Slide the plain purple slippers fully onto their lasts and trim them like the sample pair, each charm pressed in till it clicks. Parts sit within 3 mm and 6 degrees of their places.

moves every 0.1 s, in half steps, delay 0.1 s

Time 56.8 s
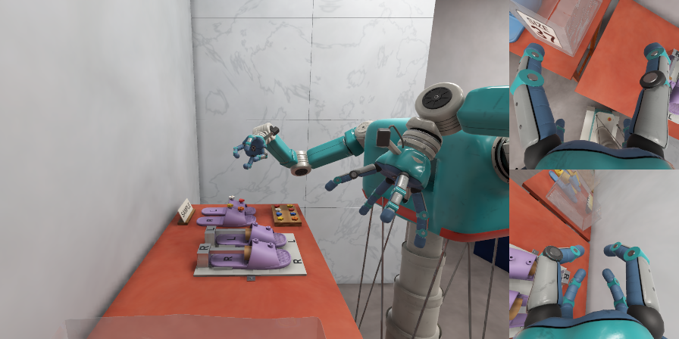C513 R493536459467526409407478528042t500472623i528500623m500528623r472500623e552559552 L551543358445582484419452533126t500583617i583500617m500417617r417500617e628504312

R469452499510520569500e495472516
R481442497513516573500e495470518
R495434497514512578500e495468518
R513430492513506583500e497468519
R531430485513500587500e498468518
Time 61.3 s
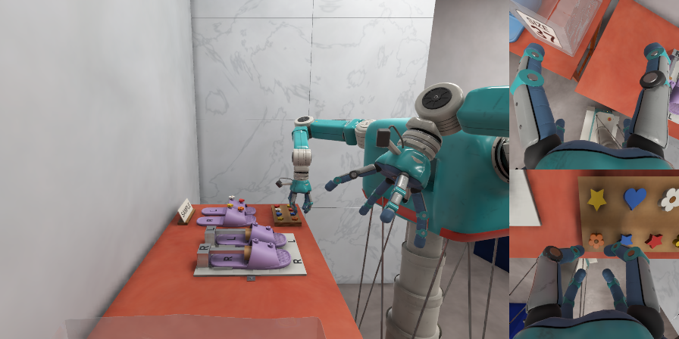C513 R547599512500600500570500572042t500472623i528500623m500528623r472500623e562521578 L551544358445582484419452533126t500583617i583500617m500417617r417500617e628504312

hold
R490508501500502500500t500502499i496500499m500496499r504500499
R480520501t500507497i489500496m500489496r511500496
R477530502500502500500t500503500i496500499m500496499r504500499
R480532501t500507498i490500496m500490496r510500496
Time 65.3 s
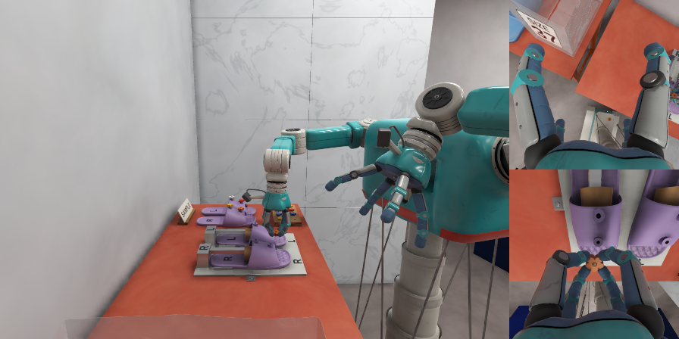C513 R516589439500600500570500571021t500483623i517500623m500518622r483500623e538529507 L551543358445582484419452533126t500583617i583500617m500417617r417500617e628504312

hold
hold
R488508504501500498500
R477520509
R481528507
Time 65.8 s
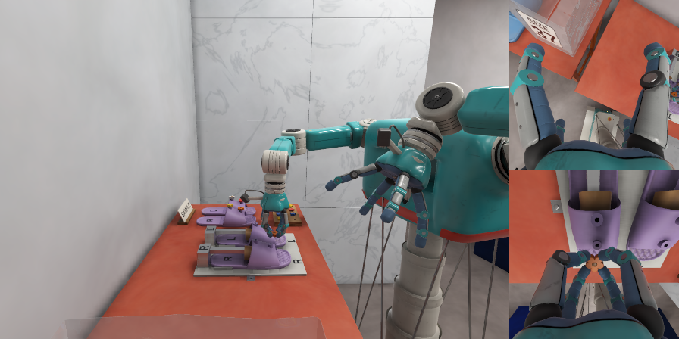C513 R514591440500600501571500571021t500483623i517500623m500518622r483500623e538530507 L551543358445582484419452533126t500583617i583500617m500417617r417500617e628504312

R491526503
R498514503
hold
hold
hold
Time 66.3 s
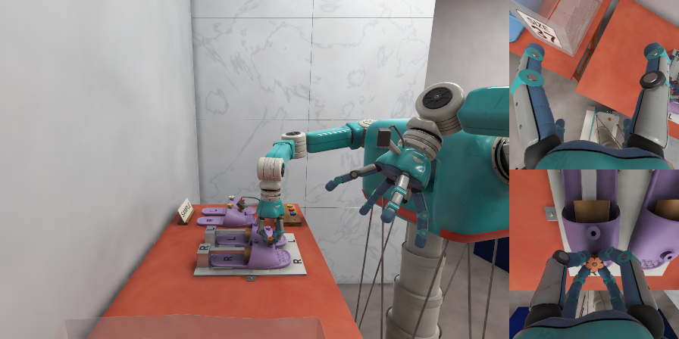C513 R512595441500600501570500571021t500483623i517500623m500518622r483500623e538532506 L551543358445582484419452533126t500583617i583500617m500417617r417500617e628505312

R503498499500498500500
R503500499
R503506499
R503508499
R503504499i478501487m501478488r521501488
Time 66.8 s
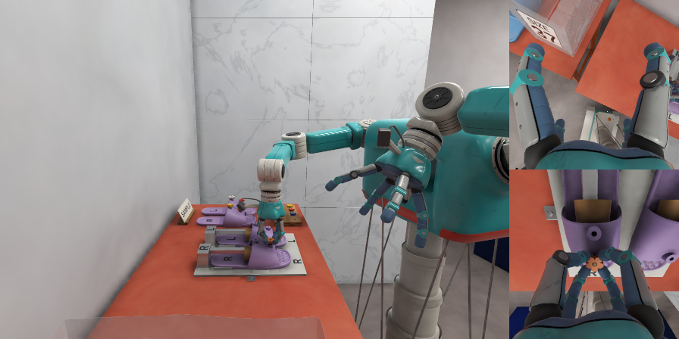C513 R512597440500600501570499572021t500483623i517500623m500518622r483500623e539533506 L551543358445582484419452533126t500583617i583500617m500417617r417500617e628504312

Ri478501487m501478488r521501488
Ri478501487m501478488r521501488
Ri478501487m501478488r521501488
Rt500517490i474501484m501475485r525501485
R502502501t500520488i471501481m501471482r528501482
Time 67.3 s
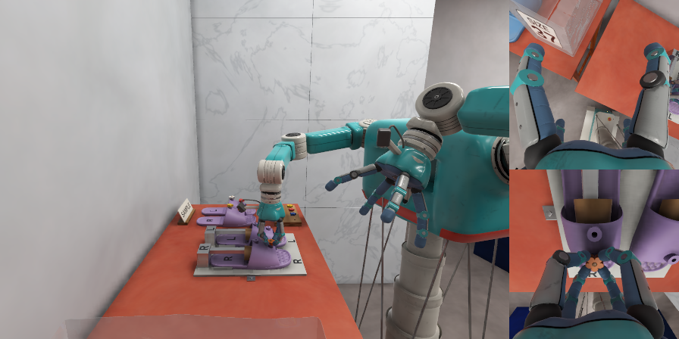C513 R512597440500600501570499572021t500483623i517500623m500518622r483500623e539533506 L551543358445582484419452533126t500583617i583500617m500417617r417500617e628505312

R502508501t500521487i470501480m501471481r529501481
R500510500i470501480m501471481r529501481
R500514500i470501480m501471481r528501481
R500518500i470501480m501471481r528501481
R499522502i470501480m501470480r528501481
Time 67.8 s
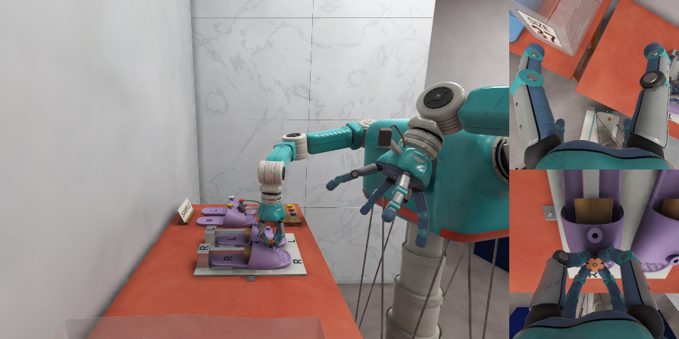C513 R512598440500600500570500572020t500484622i517500622m500517622r484500622e539534506 L551543358445582484419452533126t500583617i583500617m500417617r417500617e628504312

R501522503
hold
hold
R499508502
R499496502t500516492i476500487m500477487r522500487
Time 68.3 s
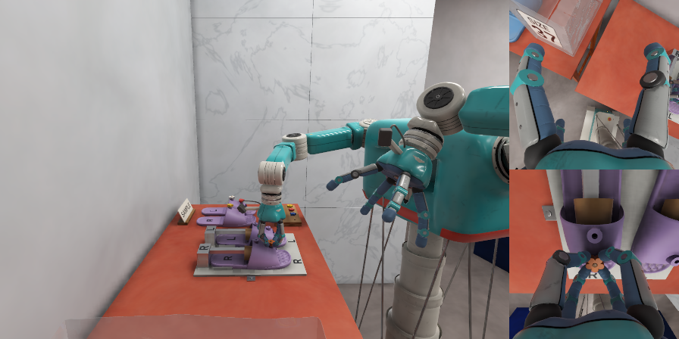C513 R512598440499600500570500572020t500484622i517500622m500517622r484500622e539534506 L551543358445582484419452533126t500583617i583500617m500417617r417500617e628505312

R499496502t500506498i491500497m500491497r508500497
R502498501t500499500i501500500m500501500r499500500
R502498501t500498500i502500500m500502500r498500500
Rt500497499i503500499m500503499r498500499
Rt500497499i503500499m500503499r497500499
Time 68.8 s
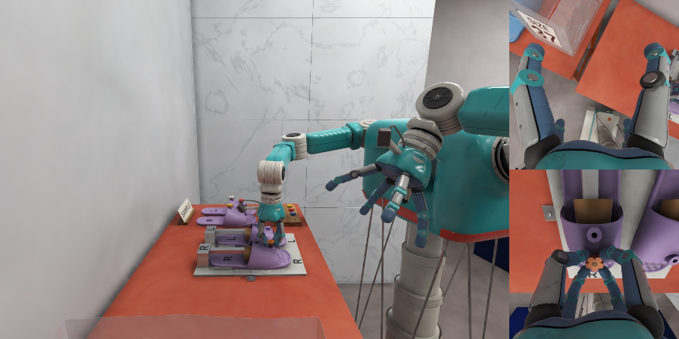C513 R512598440500600501570500572025t500481623i520500623m500520623r481500623e539534506 L551543358445582484419452533126t500583617i583500617m500417617r417500617e628505312

Rm500503500
Rm500502500r498500500
R502492501t500495501i505500501m500505501r495500501
R504474505497500501500t500494501i505500501m500505501r494500501
R506458516495500504500i505500501r494500501
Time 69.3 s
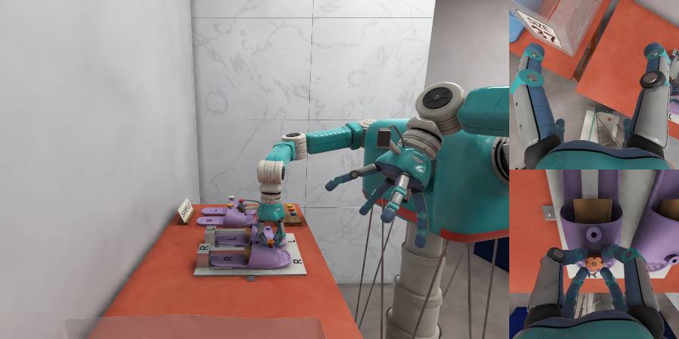C513 R512597440500600500570500572033t500477623i524500622m500524623r478500622e539534506 L551543358445582484419452533126t500583617i583500617m500417617r417500617e628504312

R514470545491500513500t500497500m500503500
R521492574486500522500m500502500
R527506594484500525500t500499500
R532508602485500526500
R535510604490500522500
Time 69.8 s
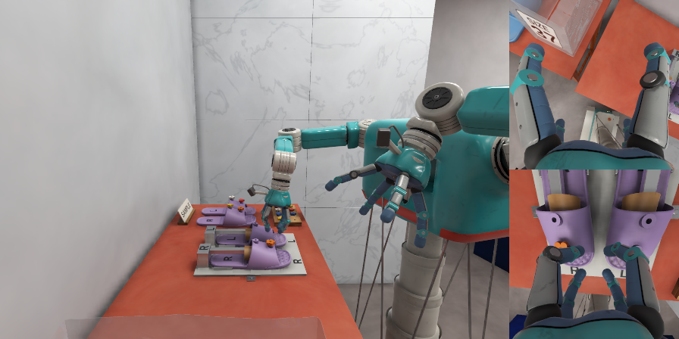C513 R516593457483598490568519570041t500473623i527500623m500528623r473500623e537530529 L551543358445582484419452533126t500583617i583500617m500417617r417500617e628505312

R535510604495500516500
R533510603502500508500
R532510602507500500500e538482582
R529510602511500490500e539474573
R527510601513500484500
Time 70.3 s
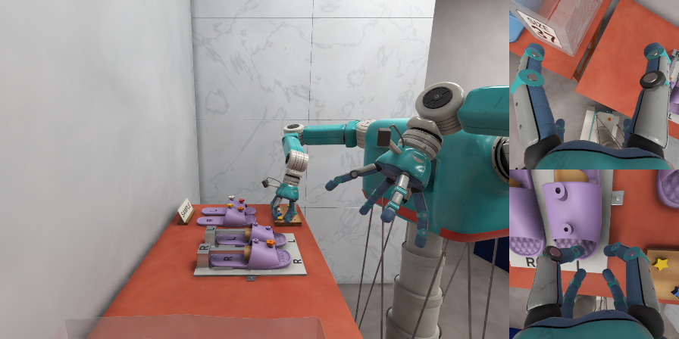C513 R525596485474596489566525570042t500472623i527500623m500528623r473500623e546529558 L551543358445582484419452533126t500583617i583500617m500417617r417500617e628504312

R528512600514500475500
R526508596512500470500
R520506580509500472500
R515504558504500479500
R509502534503500488500
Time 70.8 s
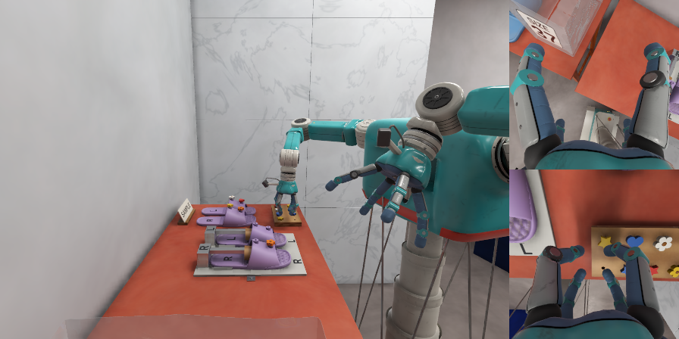C513 R532600510497600499570503572042t500472623i527500623m500528623r473500623e557523574 L551543358445582484419452533126t500583617i583500617m500417617r417500617e628504312

hold
hold
hold
hold
R492508502
R483520501
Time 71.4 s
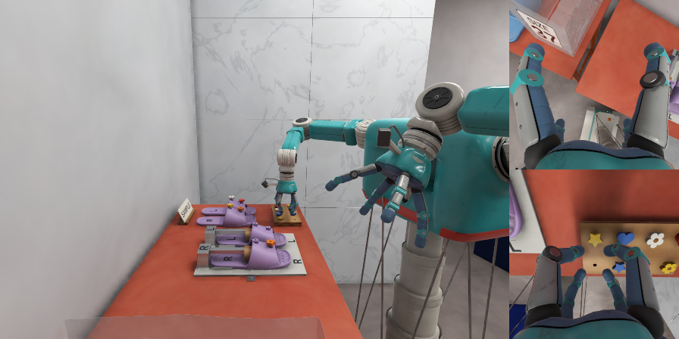C513 R533600513500600500570500572042t500472623i527500623m500528623r473500623e559522576 L551543358445582484419452533126t500583617i583500617m500417617r417500617e628504312

R478528500500502500500
R480532501
R487530501
R497524501t500504500i496500500m500496500r504500500
R500512500t500512500i488500500m500488500r512500500
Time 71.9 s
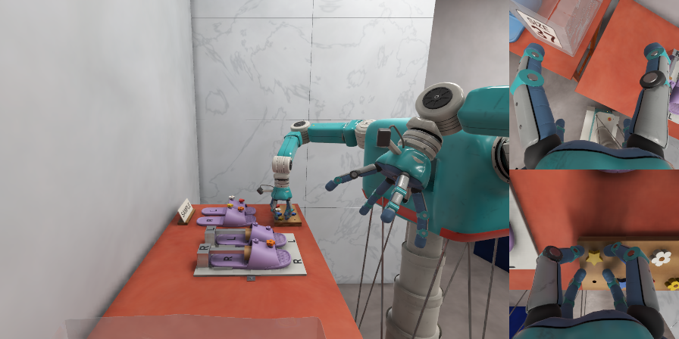C513 R528607513500600500570500571042t500472623i527500623m500528623r473500623e557527573 L551543358445582484419452533126t500583617i583500617m500417617r417500617e628504312

R503506499
R503506499t500505500i495500500m500495500r505500500
Rt500501500m500495500r505500500
Rt500499500m500495500r505500500
hold
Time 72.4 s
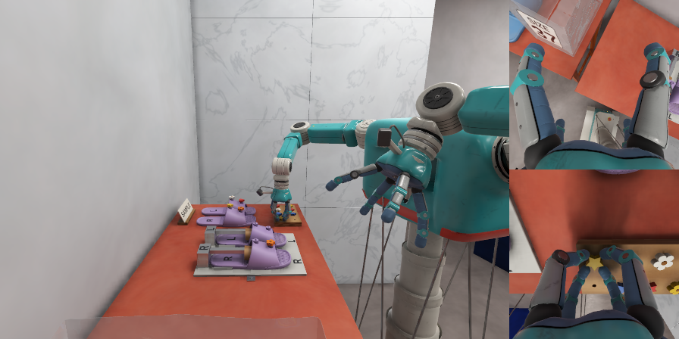C513 R528609513500600500570500571024t500482623i520500623m500519623r482500623e556527573 L551543358445582484419452533126t500583617i583500617m500417617r417500617e628504312

Rt500502499i498500499m500499499r502500499
Rt500509496i489500495m500492495r509500495
Rt500515493i481500491m500484491r517500490
Rt500517491i477500488m500479488r521500487
Rt500516492r520500488
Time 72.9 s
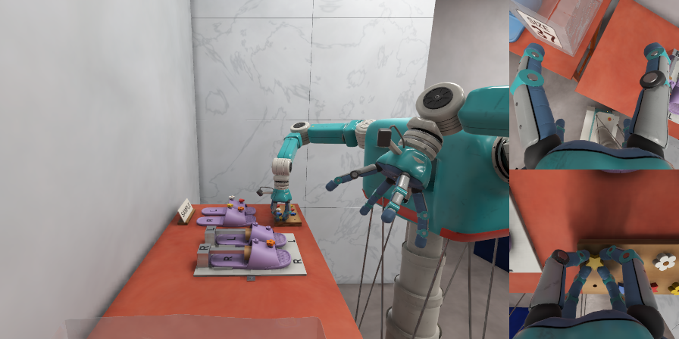C513 R528609513500600500570500571020t500483623i520500622m500516622r485500622e556527573 L551543358445582484419452533126t500583617i583500617m500417617r417500617e628504312

Rt500515492
Rm500482490r519500489
hold
hold
R501480498502500501500
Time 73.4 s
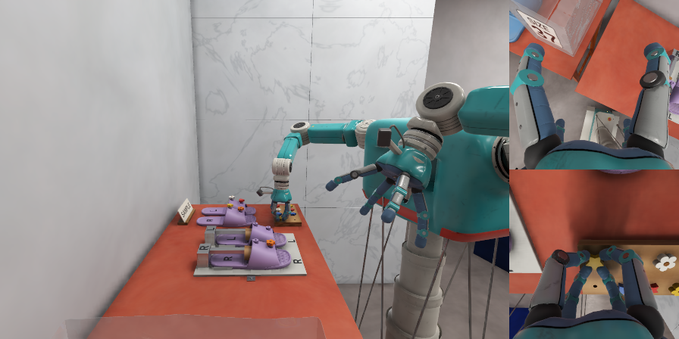C513 R528609513499600500570501571019t500483622i519500622m500515622r486500622e556528573 L551543358445582484419452533126t500583617i583500617m500417617r417500617e628504312

R499456487499500504500e497472498
R489446455495500518500t500513494i481499491m501485492r515499492e487476484
R482452421493500529500t500511495i484499493m501488494r512499494
R477458404489500531500i484499493m501488494r512499494
R473464399487500527500i484499493m501488495r512499494
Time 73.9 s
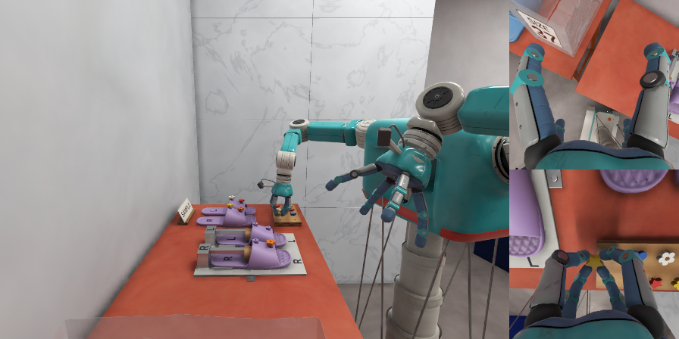C513 R525600504487599497569511571019t500483623i519500622m500515622r486500622e554524570 L551543358445582484419452533126t500583617i583500617m500417617r417500617e628504312

R473466399489500521500i484499493m501488495r513499494
R471468398489500514500i484499493m501488494r513499494
R469470397491498506500i484498493m501487494r513498494
R469472397497498498500i484498492m502487493r513498493
R469476397502500489500i484498492m502487493r513498493
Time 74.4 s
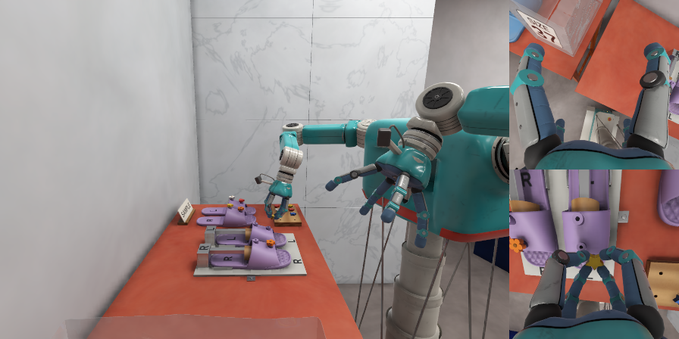C513 R517592478471595488566529569019t500483623i519500623m500515622r486500622e543527552 L551543358445582484419452533126t500583617i583500617m500417617r417500617e628504312

R468478396506500483500i484498492m502487493r513498493
R468482398511498476500i484498493m502488494r513498494
R471484405514498475500i484498493m502488494r513498494
R478488424513500480500i484498493m502488494r513498494
R484492444511502483500i484498492m502488494r513498493
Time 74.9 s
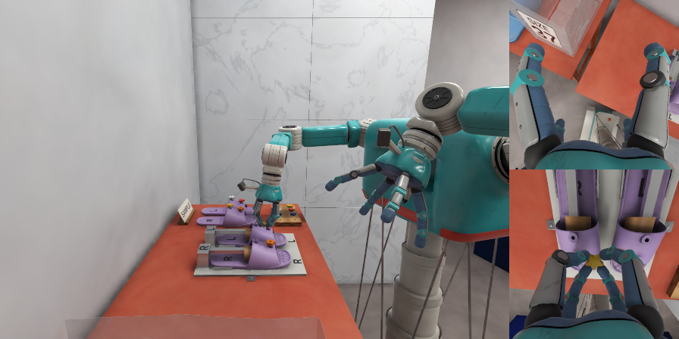C513 R507587448488599494569512572019t500483623i519500623m500515622r486500622e537527519 L551543358445582484419452533126t500583617i583500617m500417617r417500617e628504312

R491494470i484498492m502488494r513498493
R497496491501500498500i484498492m502488494r513498493
Ri484498492m502488494r513498493
Ri484498492m502488494r512498493
Ri484498492m502488494r512498493
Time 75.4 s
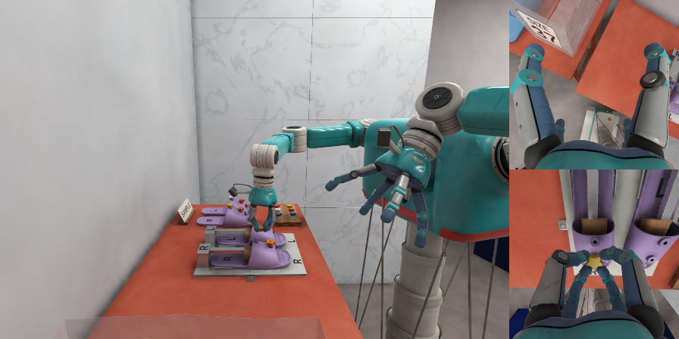C513 R505586440497600499570503572019t500483623i519500623m500515622r486500622e538527505 L551543358445582484419452533126t500583617i583500617m500417617r417500617e628504312

Rt500512494i484498492m502488494r512498493
R496502502i484498492m502488494r512498494
R486512500500502500500i484498492m502488494r512497494
R481522500500504500500i483497492m502488494r512497494
R486524500i483497492m502488494r512497494
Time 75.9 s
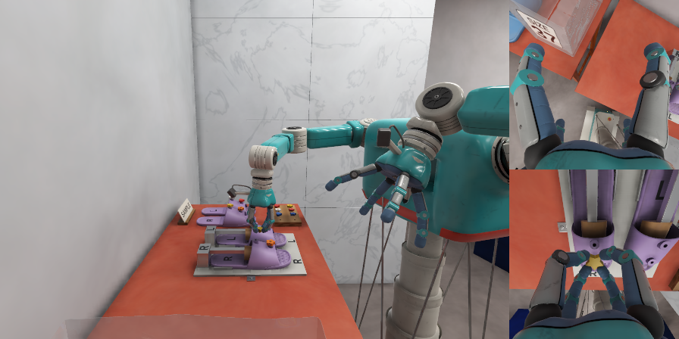C513 R504587440496600499570503571019t500483623i519500623m500515622r486500622e539528504 L551543358445582484419452533126t500583617i583500617m500417617r417500617e628504312

R493518500i483497492m502488494r512497494
Ri483497492m502488494r512497494
R502500501i483497492m502488494r512497494
Ri483497492m502489495r512497495
Ri483497492m502489495r512497495
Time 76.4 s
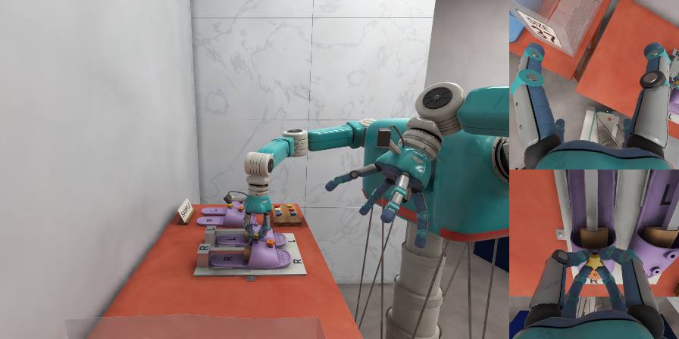C513 R502592440496600499571503571019t500483623i519500623m500515622r486500622e539530502 L551543358445582484419452533126t500583617i583500617m500417617r417500617e628504312

Ri483497492m502489495r512497494
R500500500500502500500i483497492m503488494r512497494
R500504500i483497492m503488494r512497494
R502508501i483497492m503488495r512497494
R502506501i483497492m503489495r512497494
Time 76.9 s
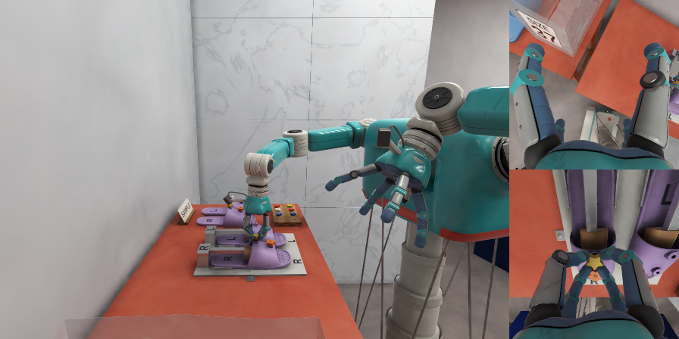C513 R501593440496600499571503570019t500483623i519500623m500515622r486500623e539530502 L551543358445582484419452533126t500583617i583500617m500417617r417500617e628504312

Ri483497492m503489495r512497494
Ri483497492m503488494r512497494
Rt500513494i483497492m503488494r512497494
Ri483497491m503488494r512497494
R502500501t501516491i478497488m503483490r517497490
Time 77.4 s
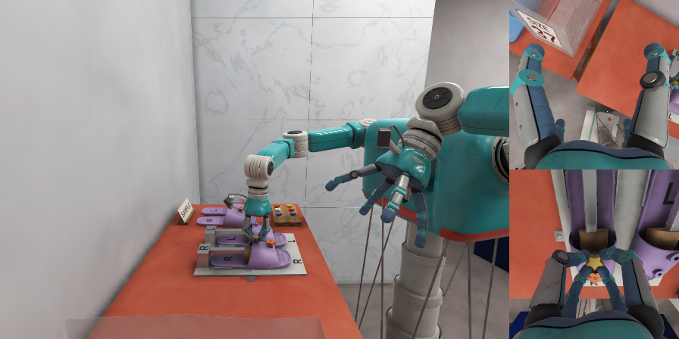C513 R501594440496600499571503570019t500483623i519500623m500516622r486500623e539531502 L551543358445582484419452533126t500583617i583500617m500417617r417500617e628504312

R502506501i477497487m503482490r518497489
R502510501t501517491i477497487m503482490r518497489
R502514501t501518490i474497485m503480488r520497488
R502518501t501520488i472497483m503477486r523497486
R502524501t501522486i469497480m503475484r525497484
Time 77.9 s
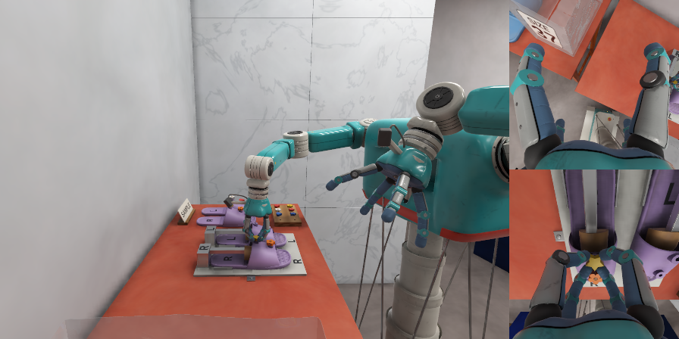C513 R501594440496600499571504570018t500483623i519500622m500515622r486500622e539531502 L551543358445582484419452533126t500583617i583500617m500417617r417500617e628504312

R502526501t501522486i469497480m503475484r525497484
Rt500521487i471500481m500473482r527500481
Ri471500482
hold
hold
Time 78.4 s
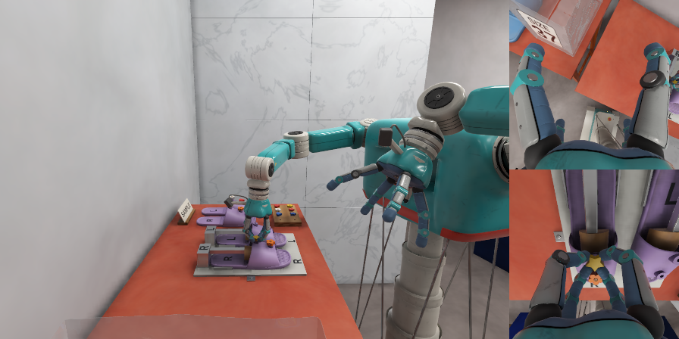C513 R501595440495600499571504570017t500484622i519500622m500514621r487500621e539532502 L551543358445582484419452533126t500583617i583500617m500417617r417500617e628504312

R500528500
R500534500
hold
hold
hold
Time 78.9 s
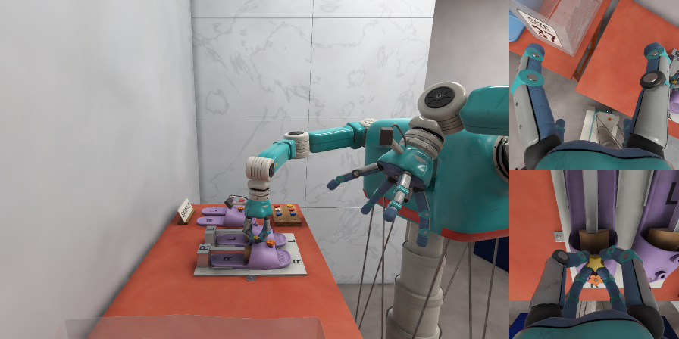C513 R502595440495600499571504570017t500484622i519500622m500514621r487500621e540532502 L552543358445582484419452533126t500583617i583500617m500417617r417500617e628504312

R499514502
R499498502
R500496500
R503498499500502500500
hold
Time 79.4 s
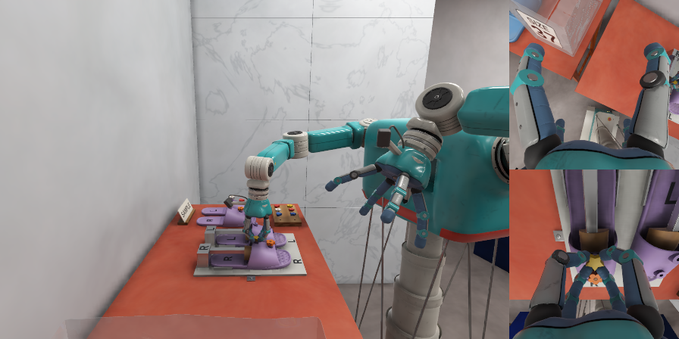C513 R502595440496600500571503570017t500483622i519500622m500514621r487500621e539531502 L551544358445582484419452533126t500583617i583500617m500417617r417500617e628504312

Rt500516491i477500487m500479487r521500487
Rt500506498i491500497m500492497r508500497
Rt500499500i501500500m500501500r499500500
Rt500498500i502500500m500502500r498500500
Rt500497499i503500499m500503499r497500499
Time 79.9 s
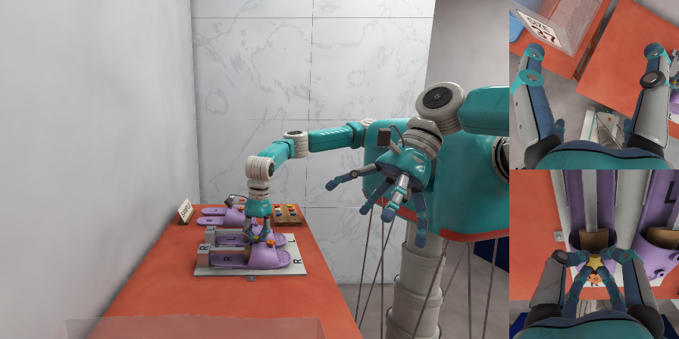C513 R502594440496600500572503569020t500482623i520500623m500515622r486500622e539531502 L551543358445582484419452533126t500583617i583500617m500417617r417500617e628504312

Rt500497500i503500500m500503500r497500500
Rt500497500m500503500r497500500
Rm500503500r497500500
R502492501t500496500i503500500m500506501r492500501
R503474507499500502500t500495500m500508501r491500501
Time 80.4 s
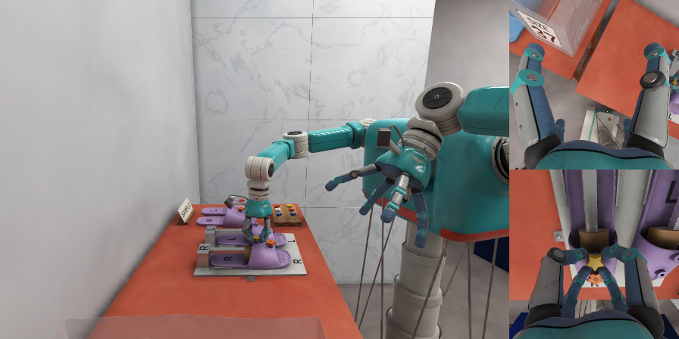C513 R502595440496600500572503569028t500478623i524500622m500519621r482500621e539531502 L551543358445582484419452533126t500583617i583500617m500417617r417500617e628504312

R505456518497500505500i503500501
R512468544491500513500m500505501r495500501
R519492570487500520500
R526506588486500525500t500499501
R531506599486500529500
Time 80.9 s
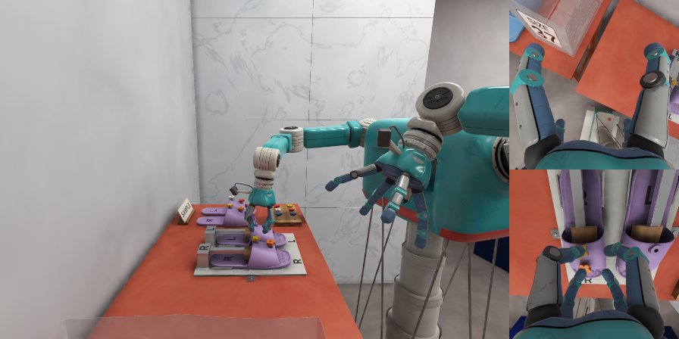C513 R503589446489599495571511569040t500473623i527500623m500527623r474500623e537528518 L551543357445582484419452533126t500583617i583500617m500417617r417500617e628504312

R535508604486500529500r499500500
R536510607490498527500
R534510608496498524500e541492613
R534510606501500520500e545488599
R532510604505502515500e549488589
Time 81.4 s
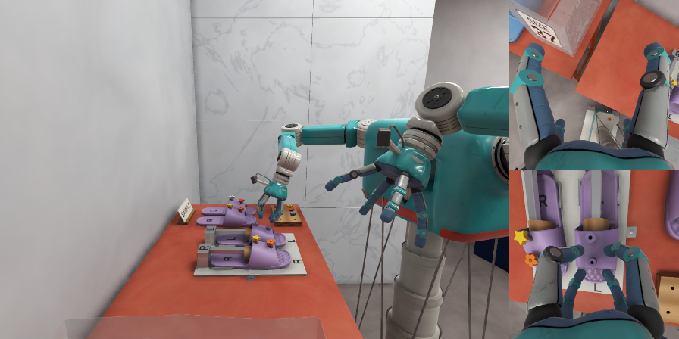C513 R511592477462591485564538567042t500472623i528500623m500527623r472500623e544527554 L551543358445582484419452533126t500583617i583500617m500417617r417500617e628504312

R531510606508502510500e553488580
R530510608511502502500e556480575
R529508605513502494500e554470564
R529510605515502488500
R527510606515502481500
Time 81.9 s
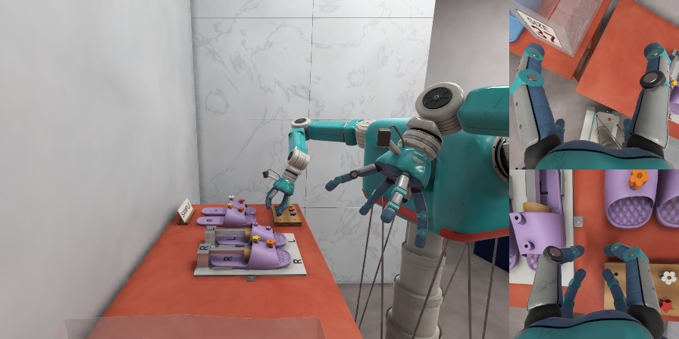C513 R520595506456589492563537569042t500472623i528500623m500527623r472500623e559522575 L551544358445582484419452533126t500583617i583500617m500417617r417500617e628504312

R527510606514500475500
R527508606510500470500
R527508606506500466500
R523508603502500463500
R519508591499500466500
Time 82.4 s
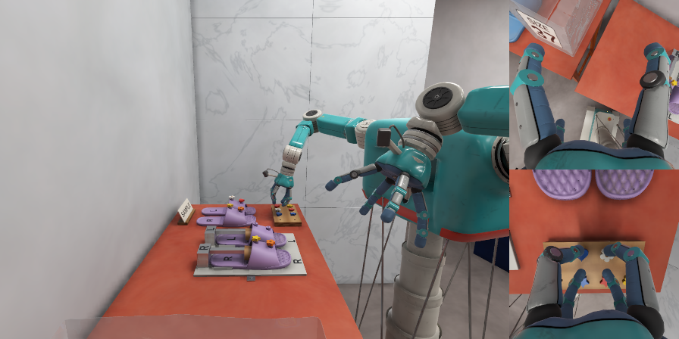C513 R527598532475597501569516571042t500472623i528500623m500527623r472500623e575513587 L551543358445582484419452533126t500583617i583500617m500417617r417500617e628504312

R517506569497500475500
R512502544499498483500
R506500520
R501498506499500497500
hold
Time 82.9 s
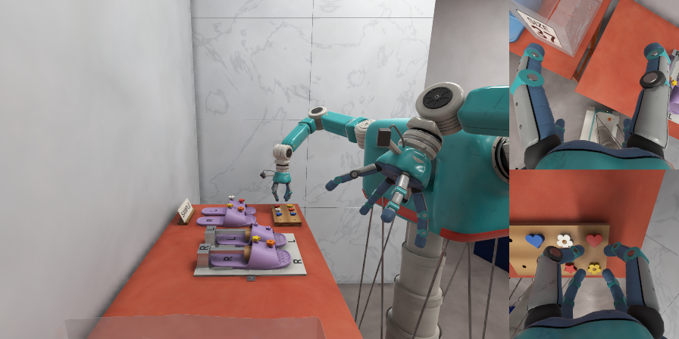C513 R532600551500600500570500571042t500472623i528500623m500527623r472500623e581510590 L551543358445582484419452533126t500583617i583500617m500417617r417500617e628504312

hold
R489508498t500503499i497500499m500498500r502500500
R479518499t500507498i490500497m500491498r509500498
R475528498t500503499i496500499m500497499r503500499
R478530497t500499500i501500500m500501500r500500501
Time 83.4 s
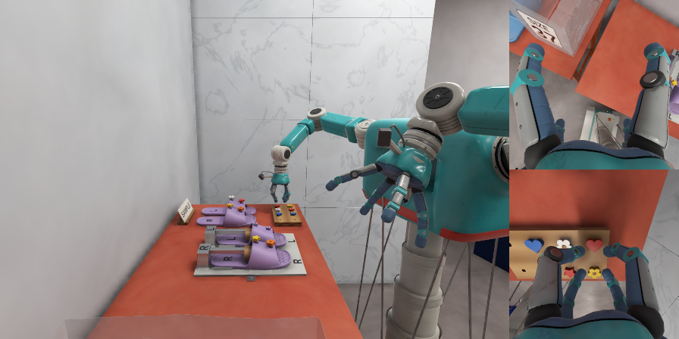C513 R531601551500600500570500571040t500473623i526500623m500527623r473500623e578512589 L551543358445582484419452533126t500583617i583500617m500417617r417500617e628504312

R485528497r497500501
R494524498t500502501i498500501m500498501r502500501e485510493
R499514502t500511501i490500501m500490501r512500500e492502495
R500504500r511500500
Rt500505500i495500500m500495500r505500500
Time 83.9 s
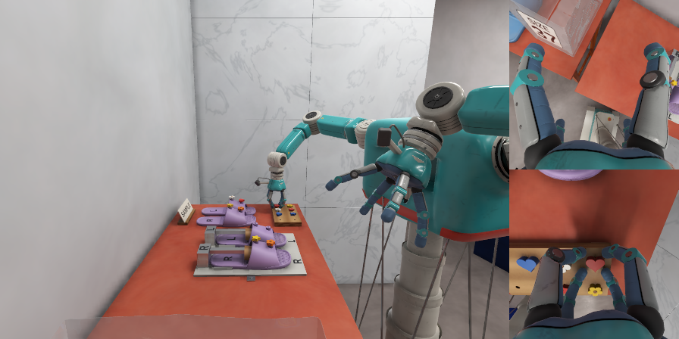C513 R526608550500600500570500571032t500478623i522500623m500523623r477500623e574515587 L551543358445582484419452533126t500583617i583500617m500417617r417500617e628504312

Rt500506500i494500500m500494500r506500500
Rt500505497i494500497m500494497r506500497
Rt500511495i485500493m500485493r515500493
Rt500516490i478500486m500477486r522500486
Ri478500487m500477487r523500486
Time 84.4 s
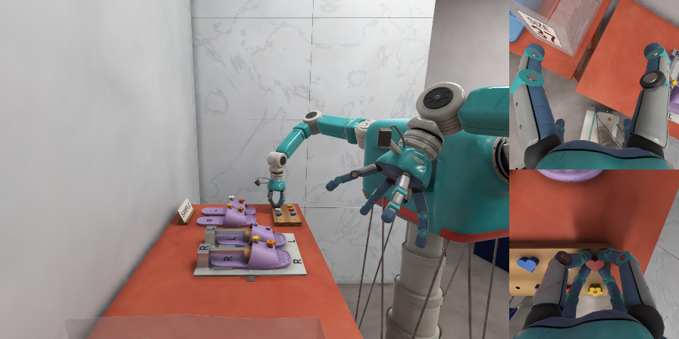C513 R526608550500600500570500571019t500485623i516500623m500518623r484500623e574515587 L551543358445582484419452533126t500583617i583500617m500417617r417500617e628504312

Rr522500487
R502504501t500514492i480500488m500478488
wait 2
R501484498501500503500
R500464488501500506500
R498458456502500516500
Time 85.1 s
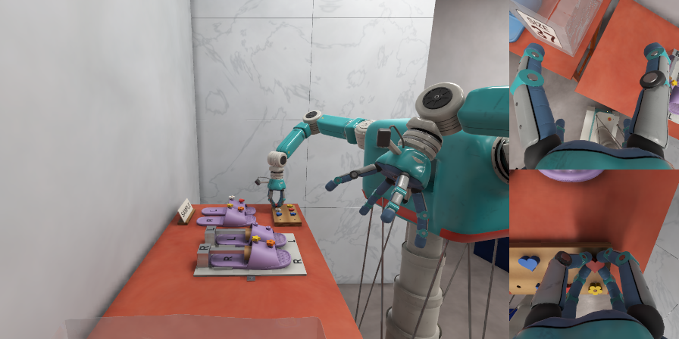C513 R526607550499600501570500571018t500486622i515500622m500517623r485500623e574515587 L551543358445582484419452533126t500583617i583500617m500417617r417500617e628504312

R494466425503500525500
R490472405502498530500
R491478401499498528500
R491480401496500524500
R488480401492500519500i480501489m499477487r522501487
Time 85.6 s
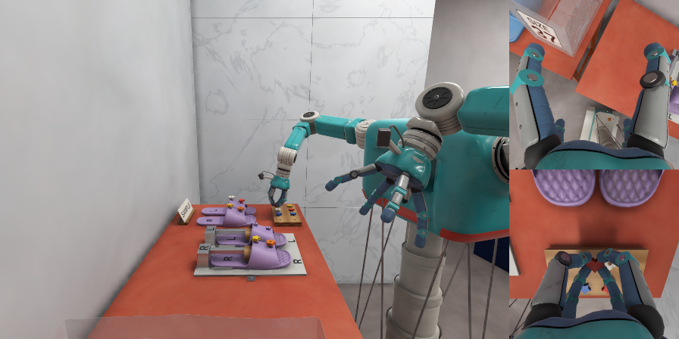C513 R523599528476597501568516572018t500486622i515500622m500517623r485500623e569515584 L551543358445582484419452533126t500583617i583500617m500417617r417500617e628504312

R488480401491498511500e447518453
R489480402492498502500i480501489m499477488r522501487e444512447
R488480401493498493500i480501489m499477488r522501487e440510437
R485480402494498487500i480501489m499477487r522501487
R485480402499498480500i480502488m499476486r522502486
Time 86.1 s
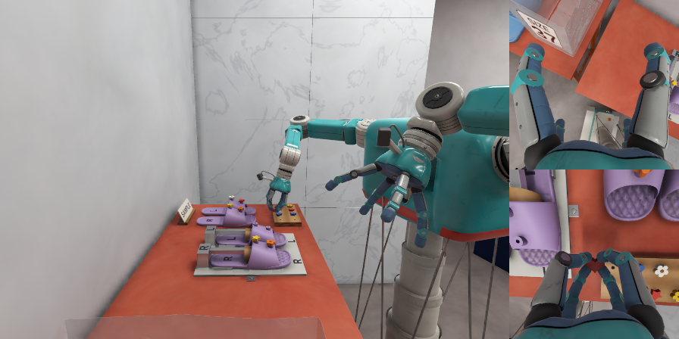C513 R519594501473596494566523571018t500486622i515500622m500517623r485500623e555520571 L551543358445582484419452533126t500583617i583500617m500417617r417500617e628504312

R485478402502500475500i480502489m499476486r522502487
R486480405506500473500i480502489m499476486r522502487
R487480410509498472500i480502488m499476486r522502486
R491484430508498477500i480502488m499476486r522502486
R494488451505500484500i480502489m499476486r522502487
